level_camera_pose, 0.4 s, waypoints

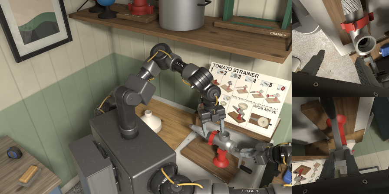R 409 900 809, -59 54 60, -72 -2 -69, 22. L 266 801 856, 13 98 -18, 98 -10 16, 70. Base. Camera 1076, -4 56 83, 100 6 0
R602725452441554560428498431022 L566700464513598482598490516070 B500500500

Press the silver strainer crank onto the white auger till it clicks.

R602725452441554560428498431000 L572705468513596475592498539070
